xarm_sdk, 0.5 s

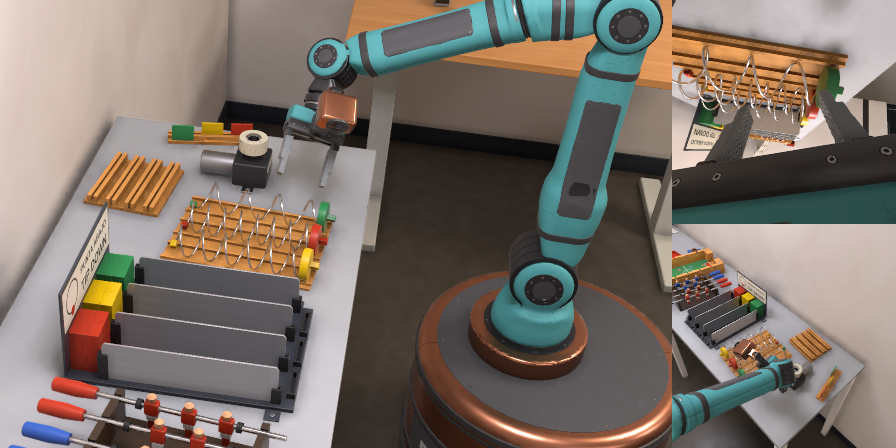R 537 243 892, -1 70 -71, -90 -32 -30, 74. Base. Camera 51 1907 2013, 20 -79 -58, -95 -30 9
arm.set_servo_cartesian([537.0, 243.3, 891.6, -157.1, 39.2, -55.3])
arm.set_gripper_position(571)
base.move(0.0, 0.0, 0.0)

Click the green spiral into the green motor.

arm.set_servo_cartesian([542.5, 264.3, 853.6, -156.8, 39.8, -54.6])
base.move(0.0, -0.2, 0.0)
